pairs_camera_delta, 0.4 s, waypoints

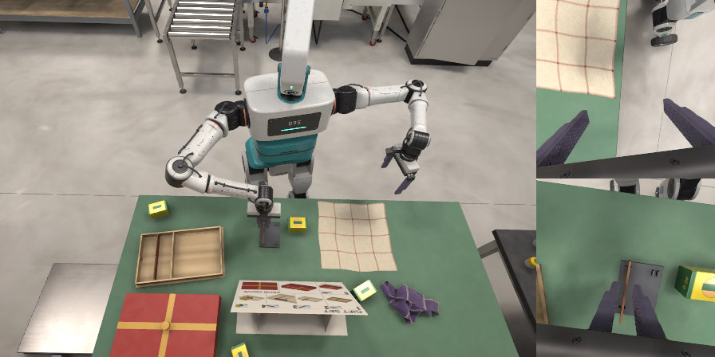R -19 199 1230, -2 54 84, 100 4 0, 24. L 540 -1 1250, -2 54 84, -21 -83 52, 128. Base. Camera 2017, 2 -53 -84

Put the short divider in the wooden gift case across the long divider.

R: position x=+0 y=+21 z=+34 | L: position x=+0 y=+0 z=+0 | base forward=+0 left=+0 turn_left=+0.0
